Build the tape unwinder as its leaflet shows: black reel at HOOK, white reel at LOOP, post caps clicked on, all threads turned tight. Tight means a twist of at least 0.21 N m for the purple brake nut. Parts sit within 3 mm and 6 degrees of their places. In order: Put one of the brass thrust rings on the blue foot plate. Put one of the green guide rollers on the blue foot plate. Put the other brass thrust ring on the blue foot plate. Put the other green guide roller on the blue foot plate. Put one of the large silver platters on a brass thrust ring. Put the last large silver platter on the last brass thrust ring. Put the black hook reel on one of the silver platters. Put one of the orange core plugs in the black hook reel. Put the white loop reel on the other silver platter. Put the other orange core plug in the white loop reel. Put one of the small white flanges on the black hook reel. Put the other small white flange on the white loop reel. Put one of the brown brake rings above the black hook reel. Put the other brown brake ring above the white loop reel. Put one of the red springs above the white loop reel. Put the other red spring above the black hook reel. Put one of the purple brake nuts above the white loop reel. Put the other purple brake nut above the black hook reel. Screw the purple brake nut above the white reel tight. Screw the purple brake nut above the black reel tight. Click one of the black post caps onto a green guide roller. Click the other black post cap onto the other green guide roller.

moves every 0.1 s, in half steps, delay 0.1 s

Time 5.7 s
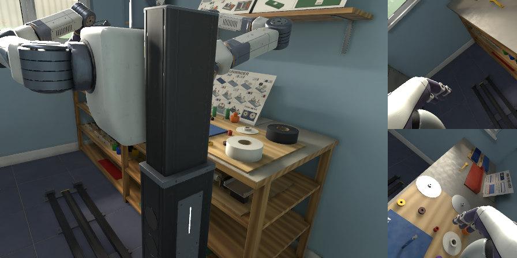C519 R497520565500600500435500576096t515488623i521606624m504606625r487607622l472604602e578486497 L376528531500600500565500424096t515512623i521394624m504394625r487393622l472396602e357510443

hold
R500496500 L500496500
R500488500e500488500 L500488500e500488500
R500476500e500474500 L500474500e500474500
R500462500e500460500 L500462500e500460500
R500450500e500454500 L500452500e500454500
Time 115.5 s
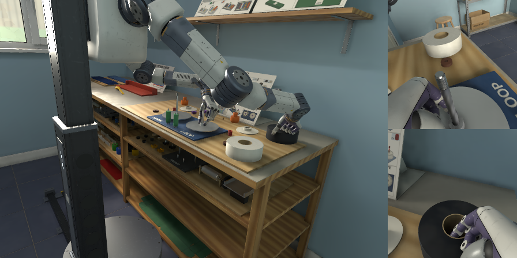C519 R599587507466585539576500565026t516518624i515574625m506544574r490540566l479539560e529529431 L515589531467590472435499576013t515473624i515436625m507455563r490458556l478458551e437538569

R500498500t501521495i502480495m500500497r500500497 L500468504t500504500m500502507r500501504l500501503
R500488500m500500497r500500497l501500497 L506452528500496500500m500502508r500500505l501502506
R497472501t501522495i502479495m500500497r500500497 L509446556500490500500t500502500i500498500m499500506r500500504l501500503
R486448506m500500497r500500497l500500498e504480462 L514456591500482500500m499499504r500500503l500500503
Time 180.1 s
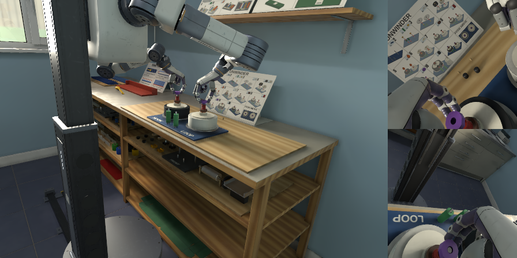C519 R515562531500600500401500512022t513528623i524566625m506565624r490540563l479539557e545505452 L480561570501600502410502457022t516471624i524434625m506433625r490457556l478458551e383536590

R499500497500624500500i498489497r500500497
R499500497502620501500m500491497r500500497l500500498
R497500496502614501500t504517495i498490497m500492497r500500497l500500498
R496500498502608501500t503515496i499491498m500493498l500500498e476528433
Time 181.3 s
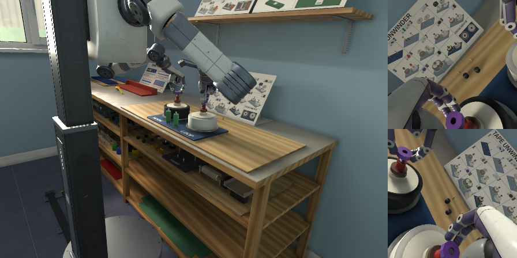C519 R514562531500600499509501600032t514523624i524571625m506570625r491540559l479539554e534522427 L480561570501600502410502457022t516471624i524434625m506433625r490457556l478458551e383537590

R504498500502396501500t501498500m500503500r499501504l500501504
R504498502502398501500r499500504l500500503
R501498503502398501500r500500504l500500503
R499500502501392503500m501500500r500500502
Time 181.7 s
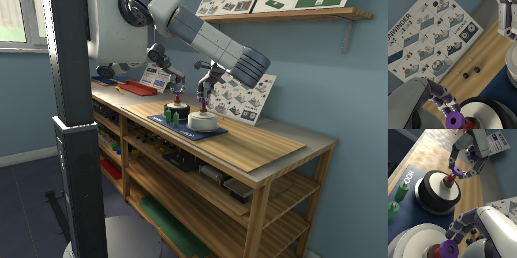C519 R515562530500600500450500587037t515521624i524573625m506573625r490540563l478539557e539513429 L480561570501600502410502457022t516471624i524434625m506433625r490457556l478458551e383537590

R499498502499384502500r500500502l500500502
R499500502499380502500
R501498503500378500500t500503500i500497500m500496500
R499500502500378500500t500504500i500495500m500495500
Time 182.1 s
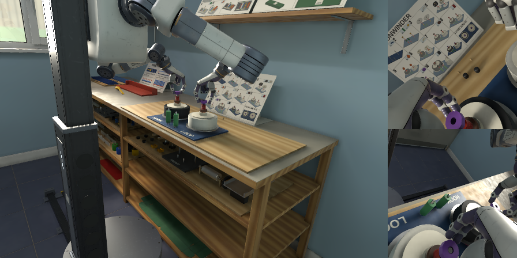C519 R515562531500600500402500518035t515522624i524572625m507572625r490540566l478539560e542512449 L480561570501600502410502457022t516471624i524434625m506433625r490457556l478458551e383537590

R499498502498376499500t500504500i500495500m500495500
R497500501498376499500t500503500i500495500m500496500e493472609
R499498502498378499500t500503500e501438606
R500500500496416498500t500501500i500499500e505438573
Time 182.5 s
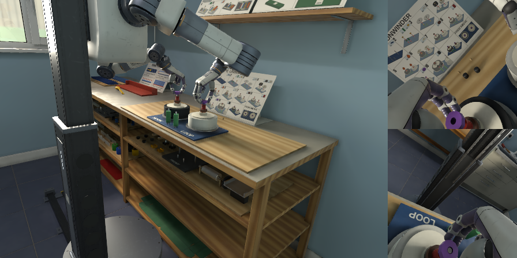C519 R514562531499600501421500439026t515525624i524567626m507566625r490540566l478539560e542506470 L480561570501600502410502457022t516471624i524434625m506433625r490457556l478458551e383537590

R503500499496460498500t500509498i499495498m500496498r500501498l501501498 L500500500
Rt501516495i498490497m499492496r500500497
Rt501517495r500500497l501500497
Rt502517495i499490497m500493497r500500497l501500497
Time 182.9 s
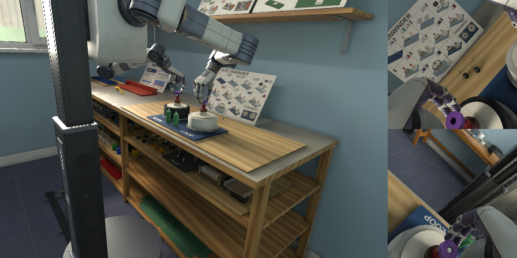C519 R514562531499600500433499426023t515528624i523567625m506565624r490540564l479540558e542502475 L480561570501600502410502457022t516471624i524434625m506433625r490457556l478458551e383537590

R503498499501516498500t503517495m500492497r500500497 L500502500
R503498499501556498500r500500497l500500498 L500508500
R504498497501594498500r500500497l500500498 L501510498500516500500t500483495i498509498m501510496
R504498497501612498500e516512407 L501508498502556501500
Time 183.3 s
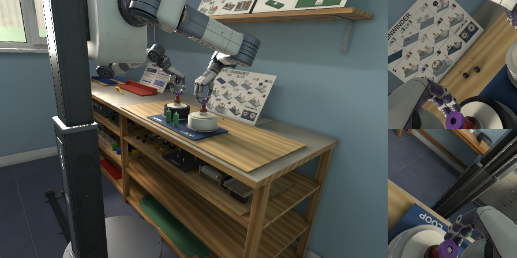C519 R515562531500600500413500451022t514528623i524567625m506565624r490540560l479540554e543504468 L480562570502600502409502459022t516471624i524434625m506433625r490457556l478458551e382536590

R504498497500616500500r500501498l500501498 L500504500500592500500
R504498497500614500500 L497504501499610502500
R504498497500612500500e507502395 L499504502497610501500t501484495i498507498m500508496
R502498496500608500500t505517495r499501498l500501498 L499504502498608499500e519434550
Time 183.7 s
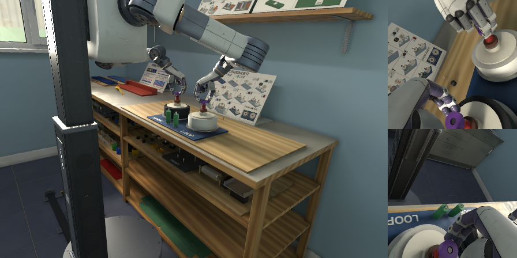C519 R515562531501600499401501515022t513528623i524566625m506565624r490541558l479541553e545505454 L480562570502600502401501516023t515471624i523434625m507433625r490457556l478458551e378525599

R502498496502608501500 L499504502498606499500
R502498496502606501500 L501504503498606499500t501482495m500509497
R500498496502604501500t505516495r500502499e484510426 L502504501498606499500
R499498497500604500500e468546436 L503502499498606499500
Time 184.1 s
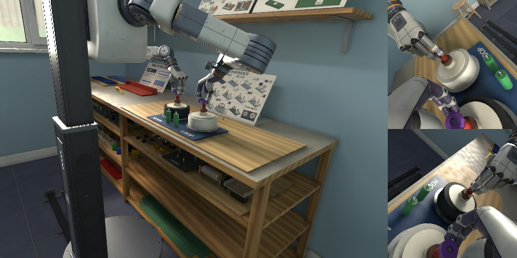C519 R515562531500600499435501576022t514529623i524567625m506565624r490542556l478541551e545504436 L480562571503600500435502576023t515471624i523434625m507433624r490457556l478458551e384516607

R498498499502606501500t504515496m500493498e447584450 L503504499500606500500i499509498
R498498499502610501500t502507498i499495499m500497499r500499500e439596471 L503504499499608502500
R498498499501612498500t499500500i500501500m500501500 L502504496499614502500i499508498
R500498500501562498500t500498500i500503500m500502500 L502504496499618502500t500491498i499504499m500504499
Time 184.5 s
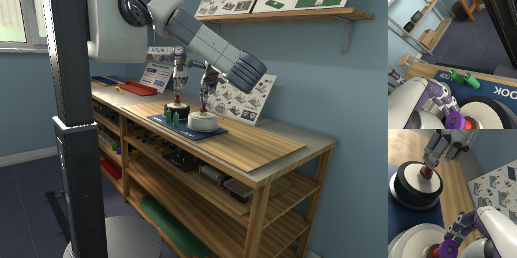C519 R515562530499600499510501599024t514528623i524568625m506566625r490542556l478541551e534521427 L480562571502600498512502599023t515472624i523435625m507433624r490457556l478458551e406515607

R500498500501476498500t501496500i500504500m500504500 L502504496500616500500t500499500i500499500m500499500e607476485
R501500498500412500500t501497500i500504500 L502502496501564503500t500502500i500497500m500497500e562470498
R503500499502394501500i500502500 L502502496503484504500t500503500i500495500m500495500
R502498501501394503500m500501500 L498502499504420502500i500496500
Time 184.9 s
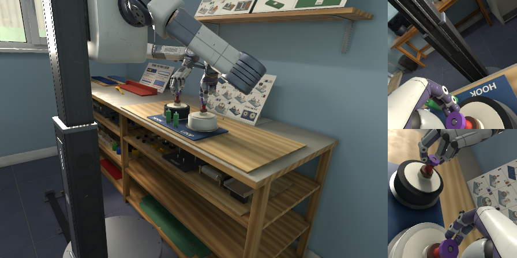C519 R515562530500600499474501597032t514524624i524572625m506570625r490542556l478541551e538515428 L481562570500600499550501586029t516476624i523431625m507431624r490457556l478458551e418511606

R498496504502392501500t500499500 L495500502504394500500m500499500
R496496503500390500500 L496498503503388499500
R499498502499386502500t500499500m500501500r500499502l500499501 L499498502500384500500t499502500m500500501r500501502l500501501
R502500501499382502500t501503501i500496500m500496501r500498510l501498509 L500500500498382499500i500499500m500499501r500503504l501503503
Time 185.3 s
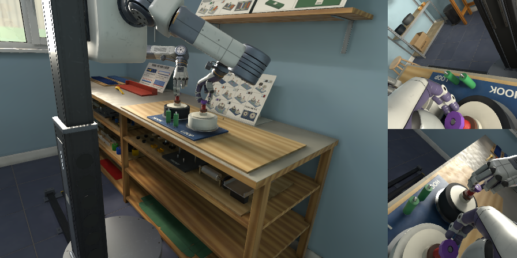C519 R515562530501600499416501554033t514523624i524572625m506571625r490542556l478541551e542512440 L480562571500600501479499598032t516476624i523429625m507429624r490457556l478458551e399513609

R499500502499382502500l501498509 L500500500498380499500t499502500i501498500r500501505l500502504
R497500501500382500500i500496500m500499500r500500507e500486608 L499498497499382497500t500502500m499499500r500501503l500500505e413524482
R497500501498382499500t501501500i499499500m500499499 L499496497501382498500r500500502l501500505e426564452
R502500501498394499500t501507498i499497499m500496498r500500499l500500499 L500498496501378498500t500495500i500504500m500505500r500501505l501501505e445602420
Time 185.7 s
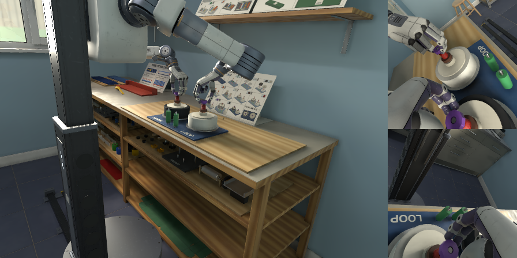C519 R515562531501600501403501477028t515526625i524569625m506569625r490540566l479539560e542510460 L480562571499600500415499553036t515479624i524427625m506428625r490459561l478460557e382518605

R500500500497470501500t501515495i499493498m500492497r500500497l500500497 L503498499501376498500t500495500m500505500e471604413
R501500498500556500500t501519494i499491498m500491497l501500497 L502500501501374498500i500504500m500505500
R502500496500610500500m500491497r500500497l501501497 L502498501503376499500t500497500i500504500m500499500
R501500498500620500500t500512497i499494499m500492498r500500497 L502496496503390499500t500497499i500501500m500501499
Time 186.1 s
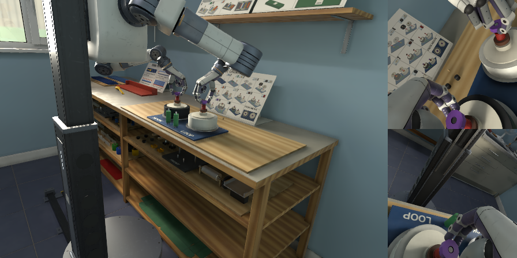C519 R515562531501600500402501482023t516529624i524567625m506567625r490540563l479539557e542510462 L480562571500600499401499483027t515475624i524432625m506433625r490460565l479461560e379533593

R500500500500622500500t501514496m500491497l500500498 L501498498503466499500t502488497i499504499m500505498r500500498l500500498
R500500500501622498500t502516495i499493498m500490497r500500497l500500498e496498390 L501500503502552501500t502481495i499507498m500510497r500500497l501500497
R500500500501620498500t502518494i499491497m500489496l500500498 L499500506502606501500t502484495r500500497
R499500502502616501500r500501497l500501498e479516415 L500500504500618500500t500482494i499507498m499509497r500500497l501499497
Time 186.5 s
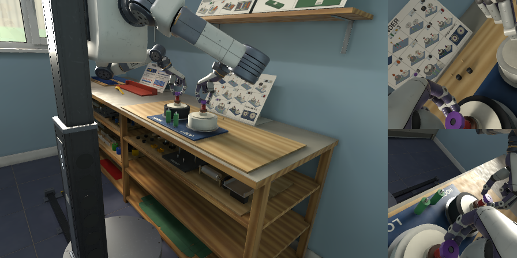C519 R515562530501600499419501559023t515529624i524567625m506568625r490540560l479540554e542512441 L480562571499600500403499476023t517472624i523434625m506433625r490460563l479461558e381538587

R499500502502616501500i498492498l500501498e453558430 L501500503500618500500r500500497
R502500501503616499500t503518494e426596452 L503500504498618499500t497483495r500500497l500500498e524448549
R502500501501618498500r499501499l500501499e419602478 L502500505498618499500r500500497l500500498
R502500501501620498500t502516495i499493498m499491497r500501499 L503500504498622499500
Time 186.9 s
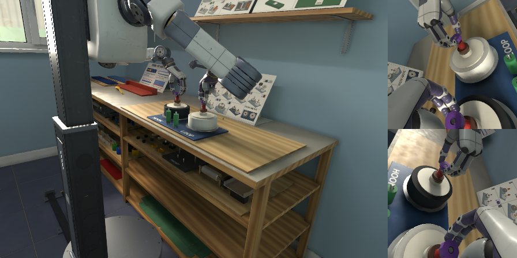C519 R515562530499600499494501600023t516529623i524567625m507567625r490541557l478541552e530526426 L480562571500600501420499560022t518471624i523434625m505433625r490460559l479460554e383523602

R504500502500622500500t500506499i500497499m500496499 L503500504498624499500t496484495m501509497r500499498l500499498
R504500502500618500500t499499500i500501500m500501500r500499501l500499500 L504500502497626501500
R504500502498550499500t499497500i500503500m500503500r500499501 L504500502500624500500
R502500501499460497500t499497500i500504500m500505500 L504500500500624500500t497486496i499506499m500509497r500499499l500499499
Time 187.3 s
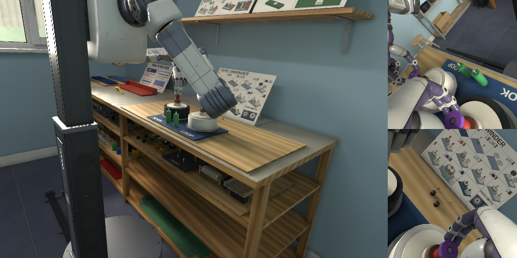C519 R514562531498600501558500581027t515526624i524568625m506569625r490541557l478541552e519539433 L480562571501600500491500600023t516470624i523433625m506432625r490459557l479460552e402521604

R503502499499398497500i500503500m500503500 L505500498500626500500t499494499i500503500m500504499e615466496
R504502497500380500500t500499500 L505500498501620503500t501501500i500499500m499500500r500501500l500500501e608432509
R503500499499378502500t500498500r500500501l501500501 L503500499501554503500t501502500i500497500m500497500r500501501l500501501e552432522
R502498501499380502500i500501500m500501500r500500503e550446517 L501500503501466503500t499503500i500495500m500495500
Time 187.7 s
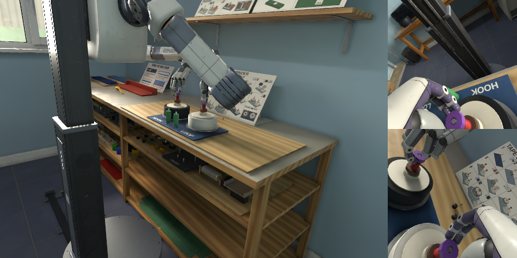C519 R515562530500600499500501600032t515524624i524571625m506571625r490541558l478541552e528529427 L481562571501600500557499582026t518473624i524432625m506432625r491459557l478459552e417514604

R499498502501380503500t500498500r500500504l501499505 L496500503500402500500
R496498503501380503500r500500504 L495500502500382500500m500498500
R498498504501378503500r500500502 L496498500500376500500t499503500r500500502l501500501
R499498502501376503500t500502500i500499500m500498500r500500504l500500504 L500500500500376500500t499503500l500500502
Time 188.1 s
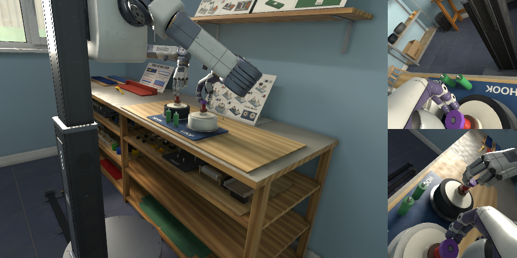C519 R515562530501600499428501569035t515522624i524572625m506572625r490541562l479539556e536521434 L480562571500600501498499600032t517475624i524428625m506428625r491460558l478460553e407511608

R499500502501378503500t500504500i500497500m500496500 L501500498499380497500t499503500r499499504
R499500502499378502500m500496500 L499500497499382497500t499502500r499500504l500500502e405512492
R497498501500380500500t500503500i500497500m500496500 L497498496499382497500i500499500r500500504e419542469
R497498501500382500500t500503500i500501500m500501500e513450601 L500498496501384498500t499501500r500500502l500500502e437586438
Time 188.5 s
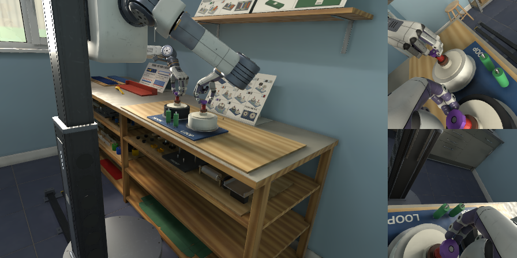C519 R515562531501600500400501495029t515525624i524570625m506570625r490541566l479539560e539518453 L480562571499600500426499567035t516478624i524428625m506428625r490459562l478460555e387512609

R500498500497408501500i499499500m500498499l500500499e517438576 L502498496501382498500t499496500i500504500m500505500r500500503l501501504e460602421
R503498499497450501500t501510497i499496499m500495498r500500498l500500498 L501500498501378498500
Rt501518495i499491498m500491497r500500497l500500497 L500500500503376499500t500496500i500504500m500505500
R501500498500498500500t501511497i499495499m500494498 L503498499503376499500t500497500i500504500m500503500
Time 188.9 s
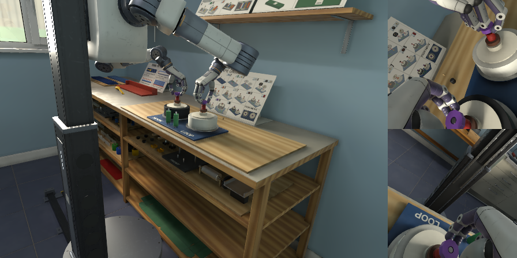C519 R515562531500600500416500446024t516528623i523568625m506568625r490541564l479540558e541510468 L480563571499600499401499483028t515475624i524431625m506432625r490460566l479461559e379533593

Rt501511497i499495499r500500497l501501498 L504496497503400499500i500501500m500501500
Rt501514496i499494499m500493498r500500497l501501498 L501498498502444501500t501490498i499505499m500505498r500500498l500500498
Rt501516495i500493498m500492497l501501498 L500498500502480501500t502482495i499507498m500508497r500500497
Rt501517495i500492498r499500497l500500498 Lt503481494i499509497m500509496r500500497l501500497
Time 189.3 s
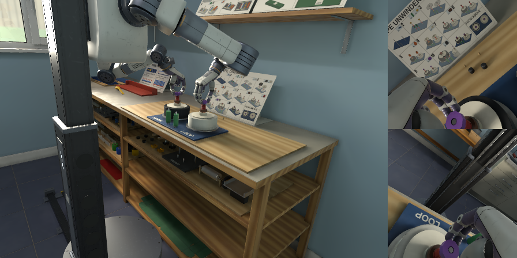C519 R515562531500600500416500446024t515529623i523568625m506568625r491541560l479541555e541510468 L480562571500600499419500442024t514473624i524433625m506434625r490460564l479461558e386542583

Rt501518495i499491498m499490497l500500498 Lt502486496i499507498m500507498r500500497
R501500498500508500500r500501497l500500498 L500498500502508501500t502484495i499508498m500508497r500500497l501499498
R501500498500544500500 L502498501502544501500t502487497i499507499m500506499r500500497l500500498
R499500497500582500500i499491498r500501498l500501498 L500498500502586501500r500500497l500500498
